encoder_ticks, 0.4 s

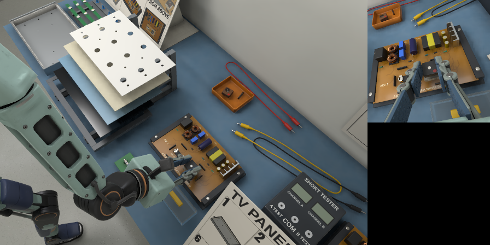R joints -4 51 -24 116 -53 -52 -148, 631 -35 66, 70 31 -64, 39 -92 -1, 27. Torso joints 430. Base. Camera 545 -308 754, 13 50 -85, 97 -26 0
2000,2633,1770,3362,1446,1456,367,27,430,0,0,2048

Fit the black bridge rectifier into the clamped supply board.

2002,2651,1773,3354,1457,1451,360,15,430,0,0,2048
